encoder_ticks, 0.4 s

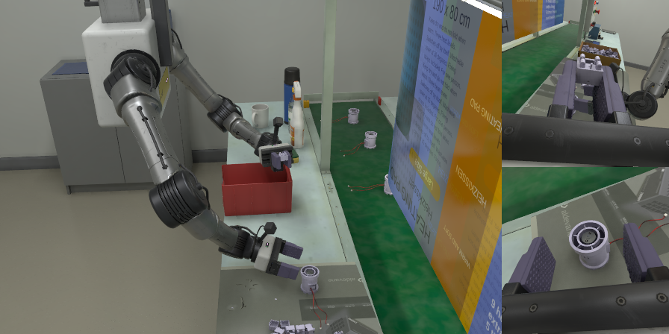R joints 42 60 -106 100 -45 -70 -44, 447 -403 836, 94 -21 -27, -23 -97 -2, 74. L joints 33 11 -68 92 -25 13 -119, 434 -180 1028, 20 -96 19, -98 -21 0, 21. Torso joints 441. Base. Camera 327 -1498 1712, 1 88 -47, 100 -3 -4
2530,2731,840,3182,1540,1253,1545,74,2424,2176,1275,3095,1761,2195,697,21,441,0,0,2048

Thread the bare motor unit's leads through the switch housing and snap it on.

2543,2704,899,3249,1817,1174,1455,74,2425,2176,1275,3096,1761,2194,698,0,441,0,0,2048
